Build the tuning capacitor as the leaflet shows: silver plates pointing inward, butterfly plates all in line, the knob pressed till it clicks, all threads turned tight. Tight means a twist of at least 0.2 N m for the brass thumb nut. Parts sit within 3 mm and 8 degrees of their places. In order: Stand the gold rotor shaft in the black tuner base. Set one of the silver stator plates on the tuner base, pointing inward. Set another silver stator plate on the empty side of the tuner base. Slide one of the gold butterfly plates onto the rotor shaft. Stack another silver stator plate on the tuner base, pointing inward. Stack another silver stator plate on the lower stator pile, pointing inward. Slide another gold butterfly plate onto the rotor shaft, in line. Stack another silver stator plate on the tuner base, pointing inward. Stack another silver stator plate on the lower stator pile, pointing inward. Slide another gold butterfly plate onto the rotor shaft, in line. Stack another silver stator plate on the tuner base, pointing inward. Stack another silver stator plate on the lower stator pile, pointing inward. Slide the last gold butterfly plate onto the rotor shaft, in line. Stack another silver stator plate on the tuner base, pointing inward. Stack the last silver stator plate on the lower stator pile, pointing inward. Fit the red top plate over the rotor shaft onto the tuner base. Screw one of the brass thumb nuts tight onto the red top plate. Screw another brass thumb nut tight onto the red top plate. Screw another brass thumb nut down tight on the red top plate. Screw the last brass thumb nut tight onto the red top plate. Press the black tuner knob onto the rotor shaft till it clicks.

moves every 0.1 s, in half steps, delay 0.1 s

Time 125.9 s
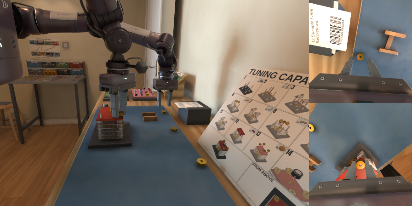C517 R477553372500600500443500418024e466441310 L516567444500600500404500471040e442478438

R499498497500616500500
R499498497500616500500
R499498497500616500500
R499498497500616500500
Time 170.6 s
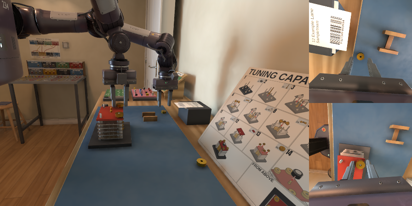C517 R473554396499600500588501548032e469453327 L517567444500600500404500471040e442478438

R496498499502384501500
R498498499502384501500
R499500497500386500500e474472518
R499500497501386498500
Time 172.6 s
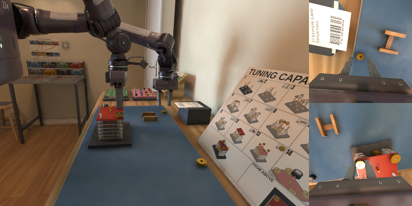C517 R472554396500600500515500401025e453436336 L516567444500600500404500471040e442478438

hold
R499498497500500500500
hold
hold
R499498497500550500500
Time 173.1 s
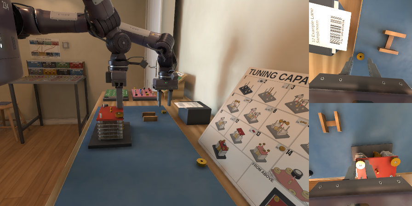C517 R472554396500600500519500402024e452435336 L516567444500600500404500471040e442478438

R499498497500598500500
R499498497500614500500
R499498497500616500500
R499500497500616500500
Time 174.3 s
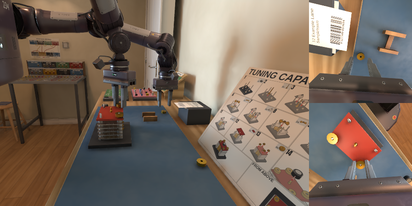C517 R473554396500600500418500557024e469452327 L517567445500600500404500471040e442478439

R497498497500616500500
R497498497500616500500e511530498
R497498497500616500500e503510503
R497498497500616500500e501504503
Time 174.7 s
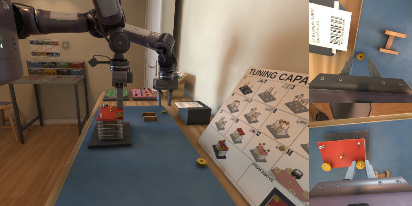C517 R473554396500600500492500600024e472460325 L517567444500600500404500471040e442478439

R497498497500614500500e499500504
R497498497500614500500e499500504
R497498497500616500500e501504504
R497498497500616500500e501506503
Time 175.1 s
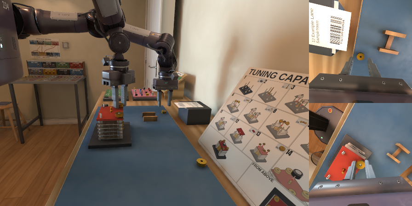C517 R473554396500600500579500561024e473460325 L517567444500600500404500471040e442478438

R497498497500616500500e501506503
R497498497500616500500e499500504
R499498497500616500510e501504504
R499498497500616500508e501504504
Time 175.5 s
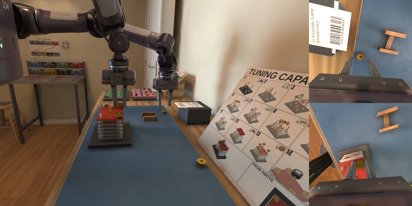C517 R473554396500600500599500488024e473460325 L517567444500600500404500471040e442478438

R499498497500600500500e499500502
R498498499500518500500
R498500499500430500500
R498498499500392500500
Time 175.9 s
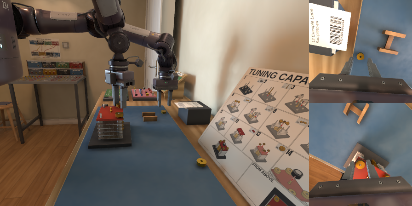C517 R473554396500600500577500437032e472459325 L516567444500600500404500471040e442478438

R497498497500384500500
R497498497500384500500
R496498499500384500500
R498498499500384500500e481470512
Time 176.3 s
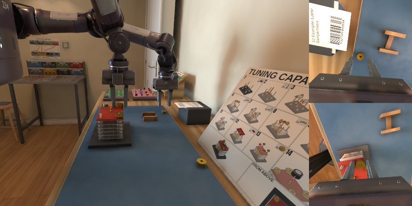C517 R472554396500600500596500528032e469453327 L516567444500600500404500471040e442478438

R499500497500384500500
R499498497500384500500e477470515
R499498497500384500500
R499498497500384500500
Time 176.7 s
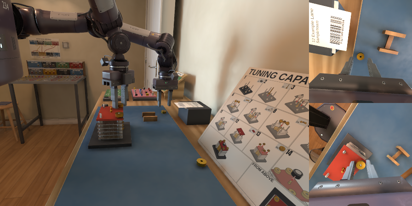C517 R473554396500600500549500587032e465447329 L517567444500600500404500471040e442478438

R497500497502386501500e472472518
R499498497502386501500
R499498497500386500500
R498498499500384500500e492498510
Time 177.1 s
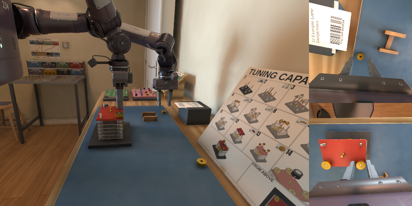C517 R473554396500600500454500589032e458439333 L516567444500600500404500471040e442478438

R498498499500384500500e506508500
R499500497500386500500e506506502
R499500497500384500500e501502503
R497498497500384500500e499502504
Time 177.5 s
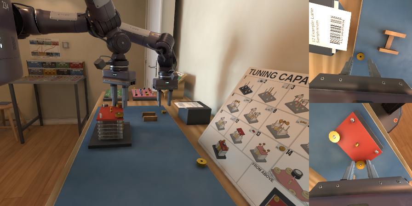C517 R473554396500600499405500531032e458439333 L517567444500600500404500471040e442478438

R497498497500384500500e499502502
R498498499500384500500e504504501
R498498499500384500500e506506500
R499500497500384500500e501502503
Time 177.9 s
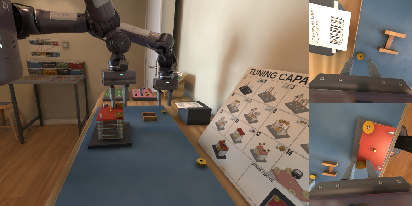C517 R473554396501600500423500437032e458439333 L516567444500600500404500471040e442478438

R499500497499384502468e499502504
R499498497500386500500
R498498499500394500500
R499498497500434500500
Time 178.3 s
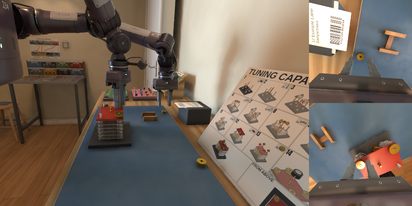C517 R473554396500600500489500401032e456438334 L517567444500600500404500471040e442478438

R497498497500476500500
hold
hold
hold
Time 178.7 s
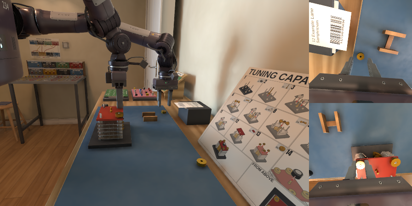C517 R473554396500600500519500402023e454436335 L517567444500600500404500471040e442478438

hold
R497498497500548500500
R497498497500594500500
R497498497500610500500
R497498497500612500500
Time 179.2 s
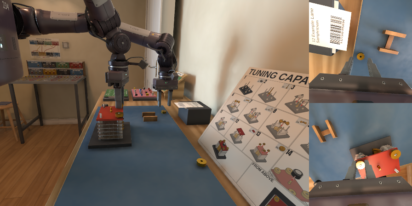C517 R473554396501600500484500401023e457438334 L517567445500600500404500471040e442478438

R497498497500612500500
R497498497500610500500
R497498497500610500500
R497498497500612500500
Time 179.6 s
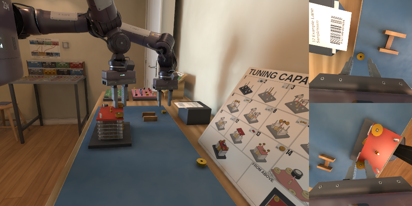C517 R473554396500600499415500447023e463445330 L517567445500600500404500471040e442478439

R497498497500610500500
R497498497501610498500e519530494
R497498497501610498500
R497498497500610500500
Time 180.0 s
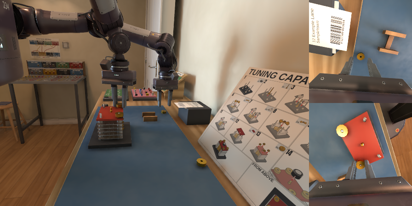C517 R473554396500600499404500528023e468452328 L517567444500600500404500471040e442478439

R497498497500610500500
R497498497500608500500e511528498
R497498497500590500500
R497498497500568500500
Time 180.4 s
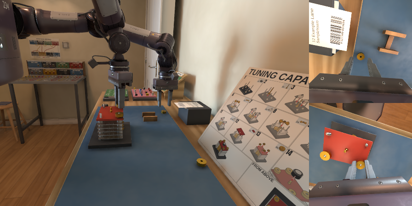C517 R473554396500600500457500590023e472458326 L517567445500600500404500471040e442478439

R497498497500560500500e501506503
R497498497500556500500e496494505
R497498497500542500500
R497498497500528500500
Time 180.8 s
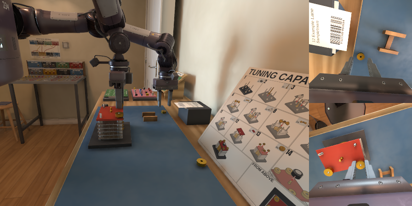C517 R473554396499600500504500600023e472459325 L517567444500600500404500471040e442478439

R497498497500522500500
R497498497500520500500
R497498497500520500500
R497498497500520500500
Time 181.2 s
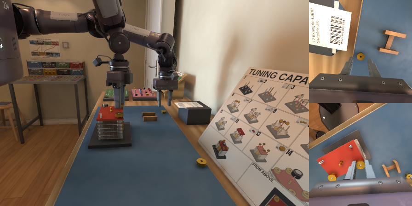C517 R473554396499600500522500597023e473461325 L517567444500600500404500471040e442478439

R497498497500520500500e498496506
R497498497500520500500
R497498497500520500500e494488506
R497498497500520500500
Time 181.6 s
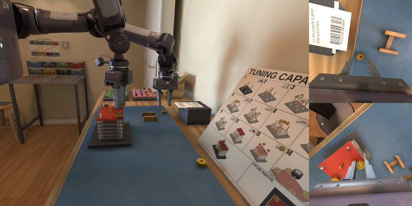C517 R473554396499600500537500593023e473460325 L517567444500600500404500471040e442478439

R497498497500520500500
R497498497500520500500
R497498497500520500500
R499498497500494500500
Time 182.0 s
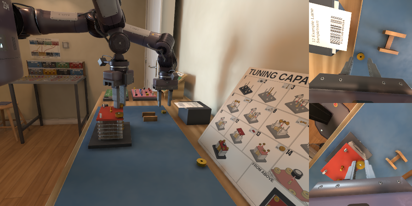C517 R473554396499600500550500587023e472459325 L517567444500600500404500471040e442478439

hold
hold
hold
L495498496
R497498497500512500500
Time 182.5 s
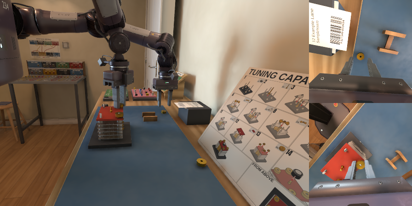C517 R473554396499600500548500588023e472459325 L517567444500600500404500471040e442478438

R497498497500538500500
R497498497500548500500e500502500
R497498497500530500500
hold
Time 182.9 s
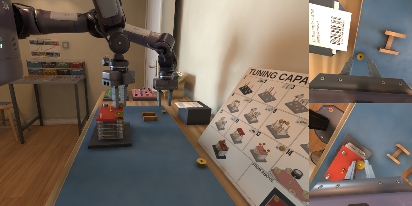C517 R473554396499600500565500576023e473460325 L517567444500600500404500471040e442478438

L494498498
hold
hold
R499498497500532500500
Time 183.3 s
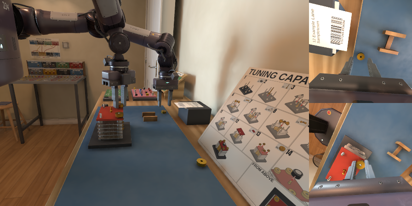C517 R473554396500600500568500574023e473460325 L517567444500600500404500471040e442478438

R499498497500556500500e499496504
R499498497500542500500
hold
hold
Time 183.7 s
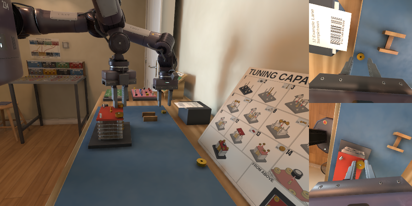C517 R473554396500600500584500554023e472459325 L517567444500600500404500471040e442478438

hold
L494518498
L494536498
L494536498
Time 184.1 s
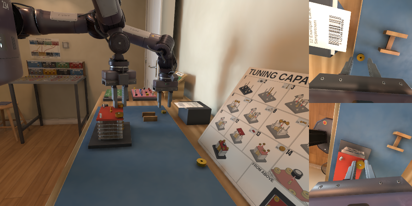C517 R473554396500600500584500554023e472459325 L517570444500600499404500471040e442479438

L494526498
L494516498
R499498497501504498515 L494508498500500500460
hold
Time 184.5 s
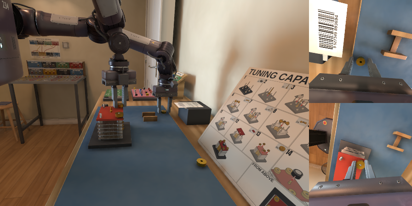C517 R473554396500600500584500554023e472459325 L517576444500600499404500471040e443484437

hold
hold
L492498497
hold
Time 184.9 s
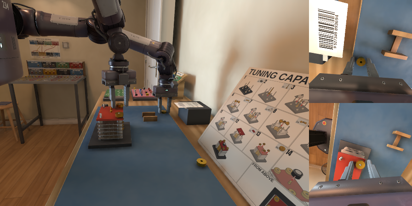C517 R473554396500600500585500553038e472459325 L517576444500600499404500471027e443484436

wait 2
R497496497 L494496498
R497484497 L494482498
R499474497500498500503 L492460497
R510478491500484500500 L486430493501496498500
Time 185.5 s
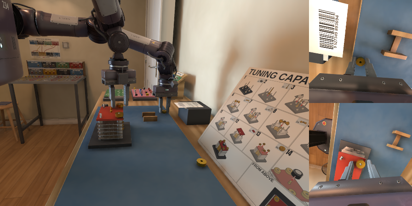C517 R473553395500600500585499552038e472458325 L517575444500600499404500471025e443483436

R522490480500466500500 L476408485500490500500
R541496464500438500500e495478477 L462402469499480502500
R559498449500416500500e494472470 L447414453499470502500e467436539
R567498443500406500500e494476468 L431444439502460501500e461444543
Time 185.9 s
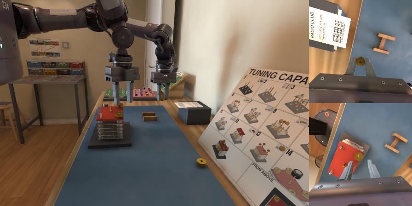C517 R478550391500600500568500573041e472454321 L513557441501600499407501463025e438470445

R570498442500404500500e495478473 L418472428501452503500e462460540
R569498444500402500500e494478476 L413490424499450502500e468468529
R569498444500402500500e491480484 L413498424497448501500e475480523
R569500444500402500500e491482488 L413500424497448501500e480484514
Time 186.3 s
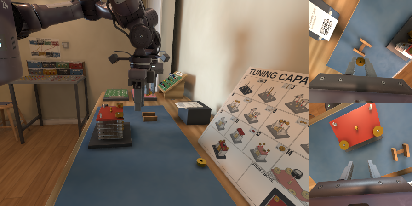C517 R496550378499600500492500600041e469447313 L494548424501600500428501431025e428458456

R569498444501402498500e495488492 L415500425499448502500e488488509
R566498445501404498500e505506485 L415500423499448502500e495492502
R566498447500406500500e512522483 L416500425499450502500e498488493
R565500445500406500500e516526486 L421500431500452500500e503492491
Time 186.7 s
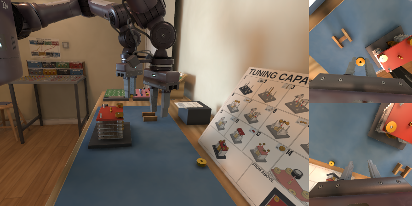C517 R509550367500600500434500575041e469446310 L478549410501600500456501410025e425456458

R564500446500406500500e517530487 L428500436500454500500e508502490
R566508447500406500500e520542490 L440500449499464502500e512506491
R565520449500406500500e523552495 L456500463499474502500e510506491
R560546451501412498500e525564501 L473500475497482501500
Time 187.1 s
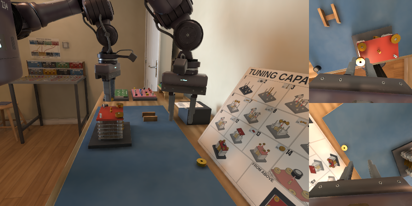C517 R524550355499600500401499513041e472452306 L462549396501600501487501401025e426455456

R554572456501420498500e527578508 L487500489
R537570469500442500500e521572512 L494500498500498500500
R516550485498470499500e512548515 L496500499
R501526496
